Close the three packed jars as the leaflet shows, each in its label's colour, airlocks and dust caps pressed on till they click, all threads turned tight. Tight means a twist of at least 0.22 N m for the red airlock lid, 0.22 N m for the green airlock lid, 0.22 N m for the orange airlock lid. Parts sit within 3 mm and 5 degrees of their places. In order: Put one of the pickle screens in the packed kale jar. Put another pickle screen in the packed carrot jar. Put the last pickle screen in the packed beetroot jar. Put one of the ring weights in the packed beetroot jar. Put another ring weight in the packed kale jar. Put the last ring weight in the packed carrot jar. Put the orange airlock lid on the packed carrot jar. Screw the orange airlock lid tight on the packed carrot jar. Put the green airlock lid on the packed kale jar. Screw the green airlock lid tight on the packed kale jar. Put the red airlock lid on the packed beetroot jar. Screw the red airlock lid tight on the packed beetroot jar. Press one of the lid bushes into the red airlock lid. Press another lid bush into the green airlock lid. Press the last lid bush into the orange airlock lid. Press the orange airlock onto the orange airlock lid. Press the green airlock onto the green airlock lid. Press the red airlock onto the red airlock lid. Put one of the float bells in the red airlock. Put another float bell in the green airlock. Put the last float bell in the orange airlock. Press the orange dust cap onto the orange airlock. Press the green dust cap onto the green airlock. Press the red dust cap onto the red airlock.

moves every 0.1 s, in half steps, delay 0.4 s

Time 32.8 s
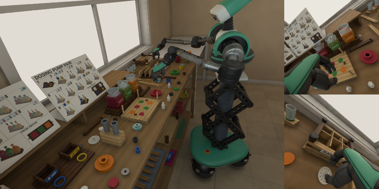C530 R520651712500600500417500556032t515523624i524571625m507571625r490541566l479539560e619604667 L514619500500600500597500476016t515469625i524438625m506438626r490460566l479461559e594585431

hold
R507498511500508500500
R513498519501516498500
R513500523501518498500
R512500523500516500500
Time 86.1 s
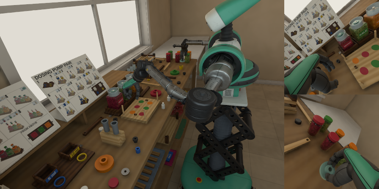C530 R589649691500600500511500599022t515527624i524564625m506565625r490540560l479540554e641593601 L473618449500600500591500460031t515476624i524430625m506430625r490460566l479461559e541586369

R434446432500484500500r499501499l500501499
R427468422500482500500
R423480418498482499500
R421490418497482501500r500502499
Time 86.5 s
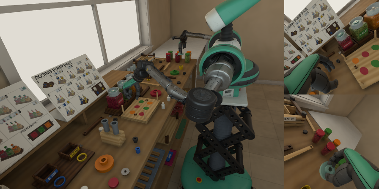C530 R583628684500600500501500600022t515527624i524564625m506565625r490541557l479541552e645585601 L473618449500600500591500460031t515476624i524430625m506430625r490460566l479461559e541586369

R419492419497482501500e473522504
R421494420500482500500
R421494418500480500500
R422496416498480499500
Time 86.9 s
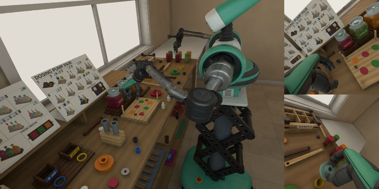C530 R568622668501600501489500599022t515527625i524564625m506565625r490542556l478542551e645585601 L473618449500600500591500460031t515476624i524430625m506430625r490460566l479461559e541586369

R421496418498480499500
R421494418498480499500
R421494418499480502500
R421494418500480500500
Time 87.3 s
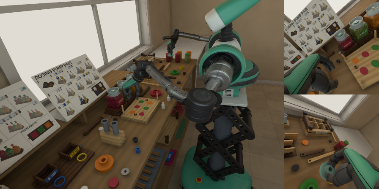C530 R551620651500600501475499597022t515527625i524564625m506565625r490543556l478542551e639590602 L473618450500600500591500460031t515476624i524430625m506430625r490460566l479461559e541586369

R421494418500480500500
R421494418498480499500e432514489
R423494418497480501500
R423494418499482502500
